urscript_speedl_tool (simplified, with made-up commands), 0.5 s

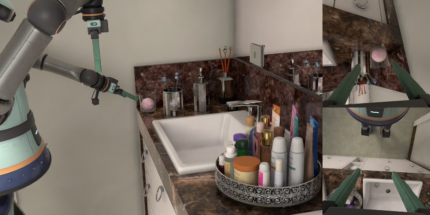R -206 246 1294, 0 100 0, -16 0 99, 80. L -167 499 1842, 65 54 54, -63 -1 77, 80. Camera 600, -2 29 96, 100 5 0

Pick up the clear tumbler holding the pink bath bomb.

right: speedl(in_tool([0.000, 0.000, 0.000, 0.00, 0.00, 0.00]), a=5)
right: rq_move(0)
left: speedl(in_tool([0.016, 0.012, 0.065, -0.01, -0.06, -0.04]), a=5)
left: rq_move(0)
